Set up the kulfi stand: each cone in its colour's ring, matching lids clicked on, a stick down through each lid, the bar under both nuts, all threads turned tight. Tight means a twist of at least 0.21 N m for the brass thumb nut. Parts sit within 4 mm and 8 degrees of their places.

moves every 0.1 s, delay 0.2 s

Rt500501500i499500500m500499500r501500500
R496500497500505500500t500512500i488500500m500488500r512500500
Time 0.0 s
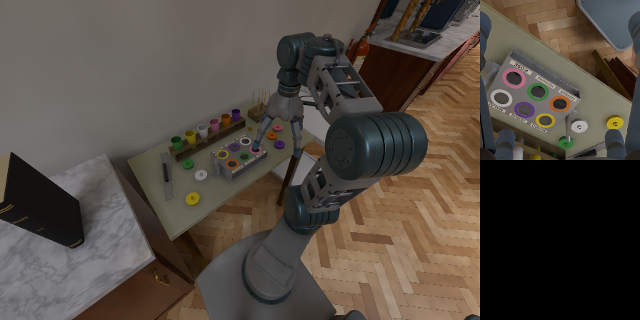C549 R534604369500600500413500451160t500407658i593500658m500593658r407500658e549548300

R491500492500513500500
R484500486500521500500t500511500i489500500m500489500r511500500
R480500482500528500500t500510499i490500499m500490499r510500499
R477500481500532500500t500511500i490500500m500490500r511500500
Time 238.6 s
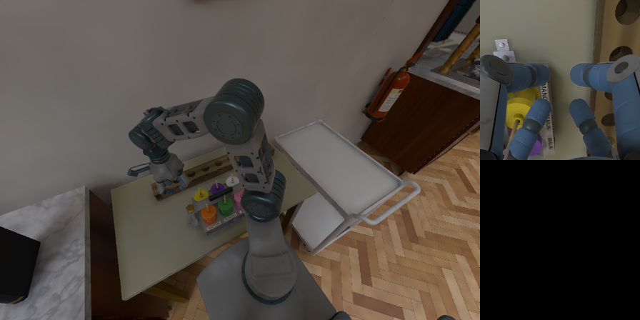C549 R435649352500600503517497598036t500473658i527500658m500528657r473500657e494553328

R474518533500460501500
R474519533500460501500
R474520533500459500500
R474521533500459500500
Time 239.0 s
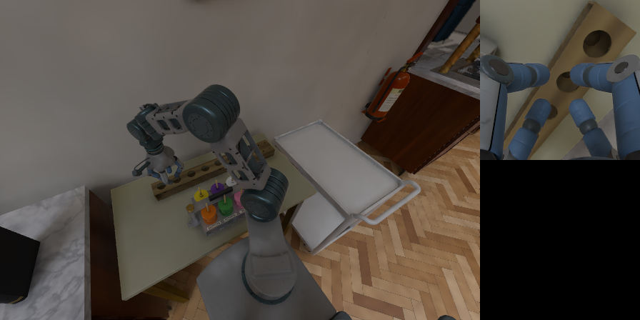C549 R424656367499600501459498591036t500473658i527500658m500528657r473500657e481561338

R474523531500461500500
R476524530500463500500
R480523524500470500500
R486520517501479500500
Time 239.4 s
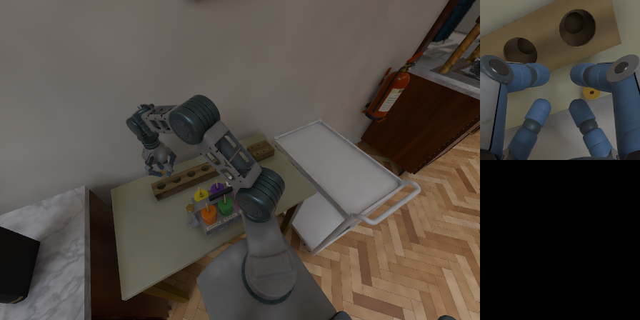C549 R413666381500600500415500552036t500473658i527500658m500528657r473500657e468574347

R493512508501489500500
R497504502
hold
hold
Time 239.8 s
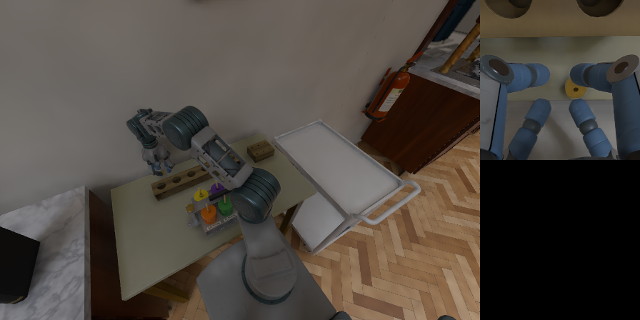C549 R408673387501600499404501528036t500473658i527500658m500528657r473500657e463581350

R500505499
R500511499
R500514500
R500513500
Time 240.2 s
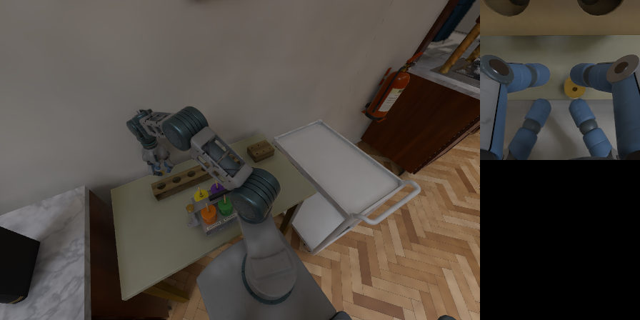C549 R408674387500600500404500528036t500473658i527500658m500528657r473500657e463582350

R500510500
R501506499
R503503495
R506502491
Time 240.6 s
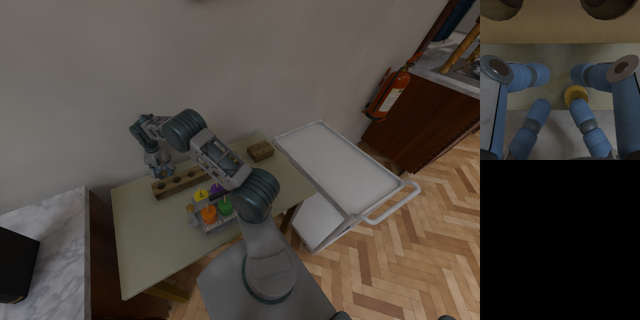C549 R408679387500600500404500528035t500473658i527500658m500527657r473500657e462583350

R505502492m500500501
R502501496
R500494499e504500499
R500488500
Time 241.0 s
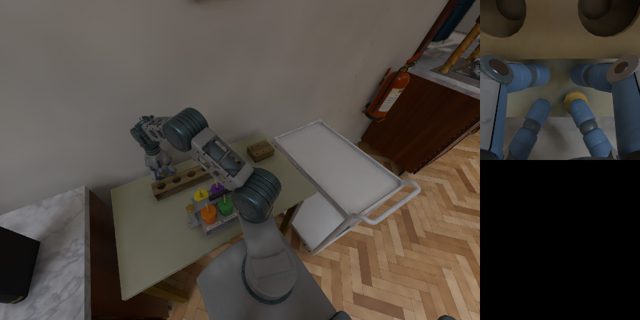C549 R409679385500600500404500528035t500473658i527500658m500527657r473500657e463582349

R500489500
hold
R500500500
hold
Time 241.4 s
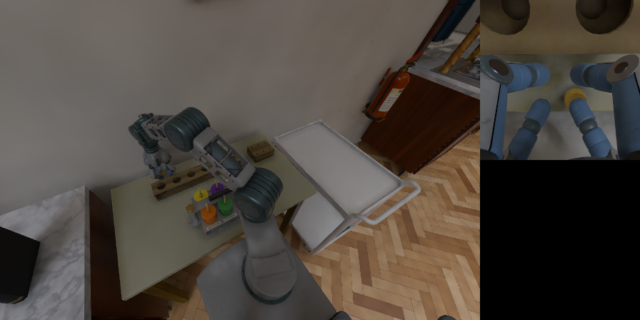C549 R409676384500600500404500528036t500473658i527500658m500528658r473500657e465581349

R498499501
R487499504
R478499507
R482500505
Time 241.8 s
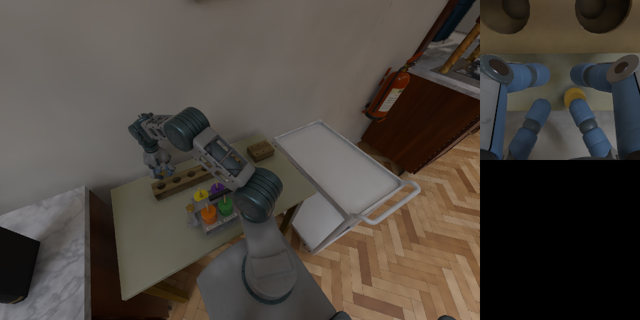C549 R408676385500600500404500528036t500473658i527500658m500528658r473500657e463582349

hold
hold
hold
R497500505
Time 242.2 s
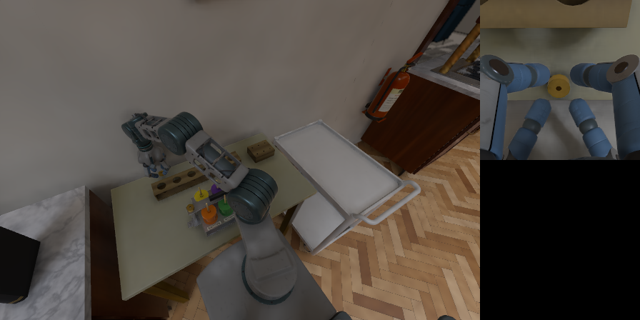C549 R403675386500600500404500528036t500473658i527500658m500528658r473500657e459585350

R496500509
hold
hold
R500499500
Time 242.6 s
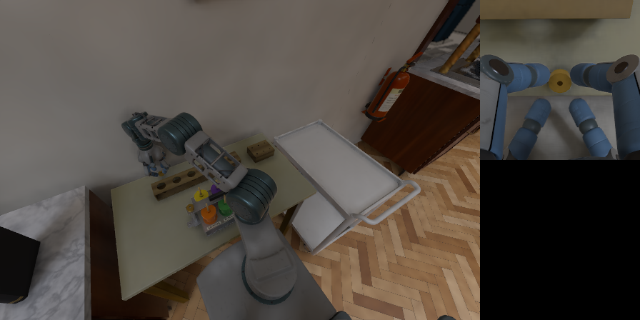C549 R402676389500600500404500528036t500473658i527500658m500528658r473500657e458587351

hold
R500501500
R500505500
R499509500
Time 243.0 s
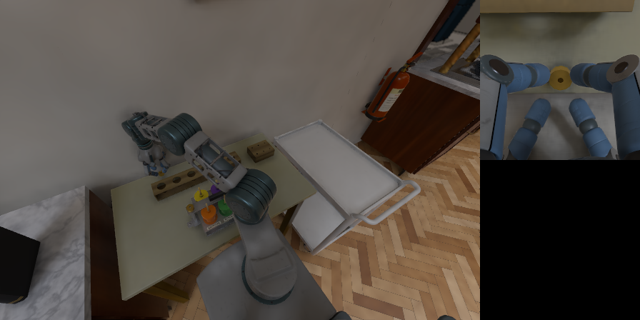C549 R402675389500600500404500528036t500473658i527500658m500528658r473500657e458587351

R499512500
R500514500
R500512500
R500507500
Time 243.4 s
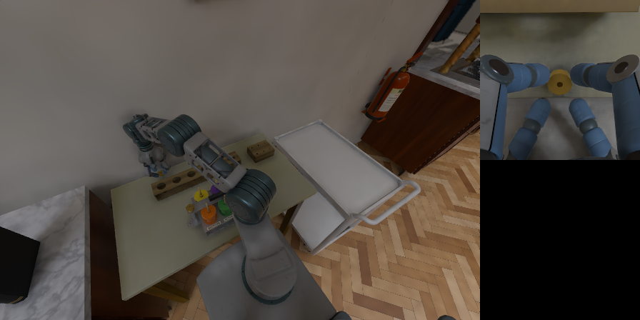C549 R401680389500600500404500528036t500473658i527500658m500528658r473500657e457589351

R500503500
hold
R500500500
hold
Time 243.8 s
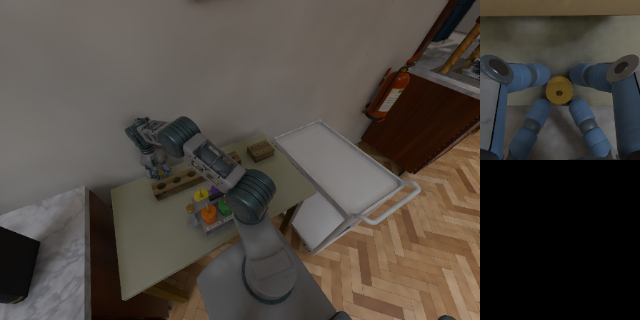C549 R401683389500600500404500528036t500473658i527500658m500528658r473500657e457590351

Rt500506500i494500500m500494500r505500500
R500501500
R500502500t500506500i494500500m500494500r505500500
Rt500506500i494500500m500494500r505500500
Rt500506500i494500500m500494500r505500500
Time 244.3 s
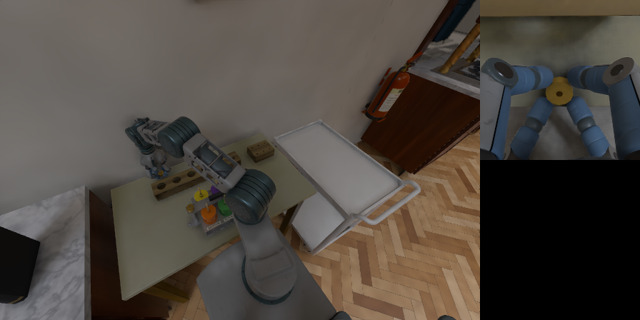C549 R401683389500600500404500528025t500478658i522500658m500523658r477500657e457591351

Rt500501499i499500499m500499499r502500500
Rt500504498i494500497m500494497r505500498
Rt500507496i490500494m500489494r509500495
Rt500510495i486500493m500485493r512500493
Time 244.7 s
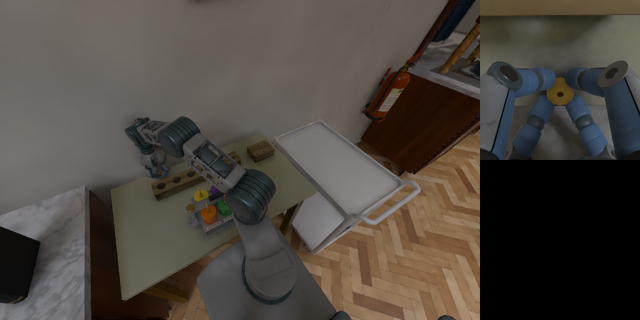C549 R401683389500600500404500528023t500480658i521500658m500522658r479500658e457590351

R502499499500499500500m500486494r512500494
R507489498500496500500m500487494
R515476496500492500500t500508496
R530466492500485500500
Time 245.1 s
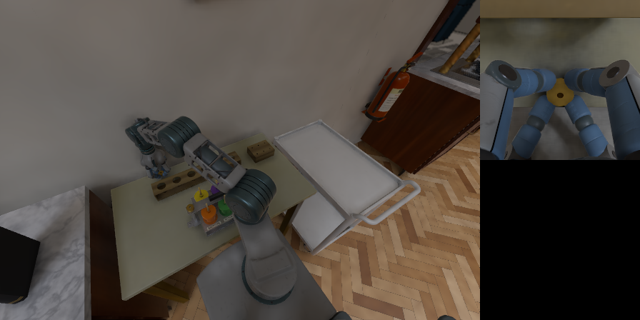C549 R403681388500600500403500526021t500481657i520500657m500521658r480500657e458589351

R543462488500477500500
R552462486500473500500
R555465484499471500500
R557468483499469499500
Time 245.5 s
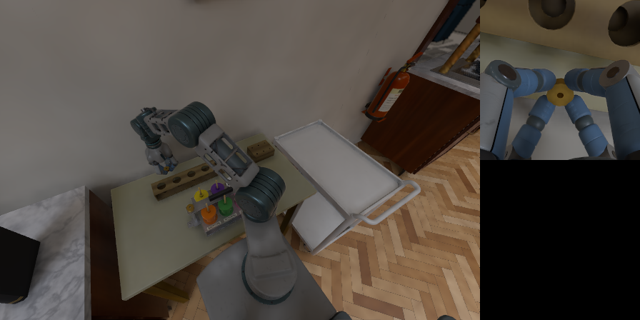C549 R419666384499600501400499496021t500481657i520500657m500521658r480500657e475572347

R558470483499468499500
R559471483499468499500
R560473483499468499500
R561475483499468499500
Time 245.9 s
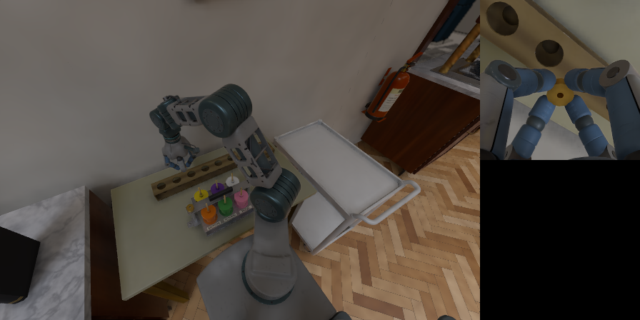C549 R444653377499600501413500451021t500481657i520500657m500521658r480500657e498558339

R561476483500468499500
R562478483500467499500
R563480482499466499500
R563483482499466499500
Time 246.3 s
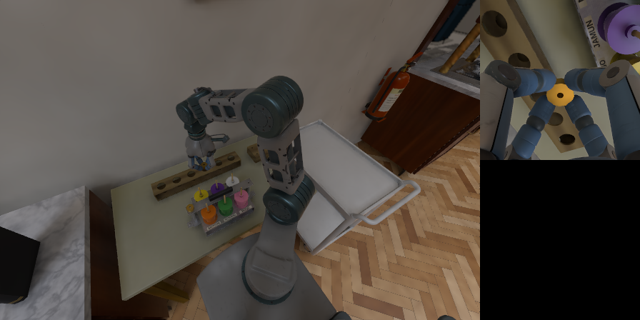C549 R470643369499600501445501416021t500481657i520500657m500521658r480500657e523550327

R563486482499466499500
R561493482499468499500
R556501484500470499500
R541512489500478499500
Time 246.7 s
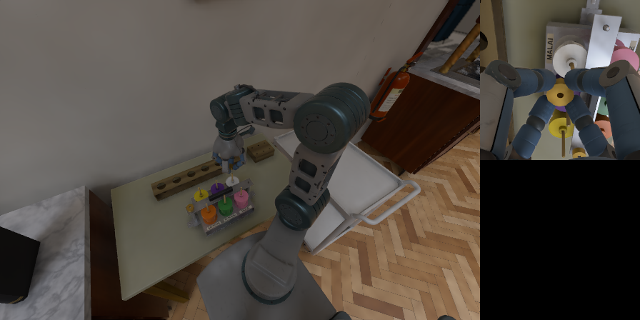C549 R497637362499600500492500400021t500481657i520500657m500521658r480500657e544547312

R524518494499487499500
R510513498499494499500
R503505499
hold
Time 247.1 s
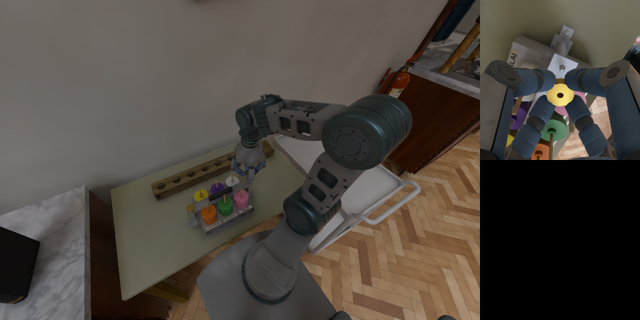C549 R509643358500600500515500401021t500481657i520500657m500521658r480500657e550547307

hold
R499505500499500500500
R499510500
R500514500
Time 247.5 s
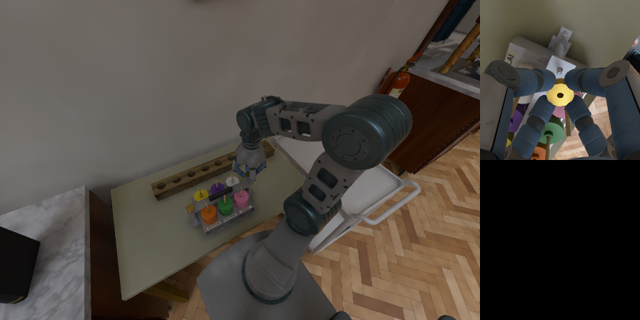C549 R509644358500600500515499401021t500481657i520500657m500521658r480500657e549547308

R500514500
R500511500
R500508500
R500504500
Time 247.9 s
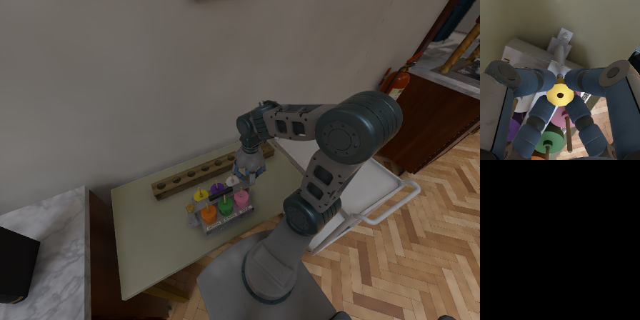C549 R509650358500600499515499401021t500481657i520500657m500521658r480500657e547547310

R500501500
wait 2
R500501500
R500502500
R500503500
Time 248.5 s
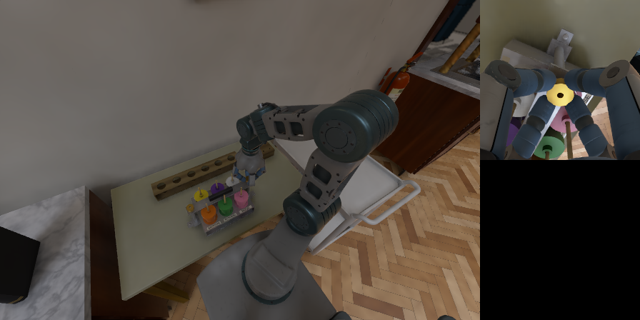C549 R509651358500600499515499401021t500481657i520500657m500521658r480500657e547547311

R500503500
Rt500507497i488501494m500486493r511501495
hold
hold
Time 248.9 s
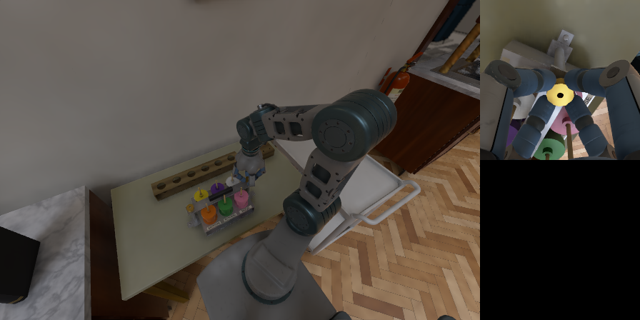C549 R509652358500600499515499401021t500481657i520500657m500521658r480500657e546547311

R500503500499500503500
R501506499498504506500
R501505499497523504500
R500502499497544500500
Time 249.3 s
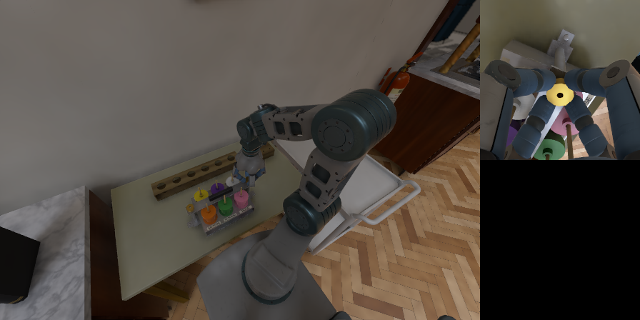C549 R509653358497600498514499401021t500481657i520500657m500520657r480500657e547547311

R499501499497555499500
R499500499497557499500e502501500
R499501499497557498500
R499501499496557498500
